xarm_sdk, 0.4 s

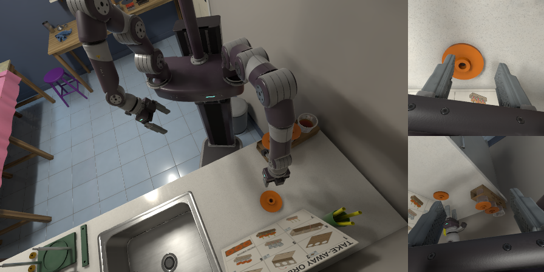R 288 -117 347, -5 53 -85, -100 -8 1, 94. L 457 355 112, 7 3 -100, -31 95 0, 60. Base. Camera 723 231 998, -48 -22 -85, -12 98 -18
right.set_servo_cartesian([287.7, -117.2, 346.7, 179.5, 32.3, -85.4])
right.set_gripper_position(849)
left.set_servo_cartesian([457.0, 354.5, 112.1, 179.8, 4.4, -161.7])
left.set_gripper_position(540)
base.move(0.0, 0.0, 0.0)

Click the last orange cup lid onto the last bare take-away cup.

right.set_servo_cartesian([289.2, -117.1, 346.3, 179.4, 32.3, -85.5])
left.set_servo_cartesian([522.6, 350.9, 56.6, 180.4, 3.6, -161.0])
base.move(0.0, -0.1, 0.0)
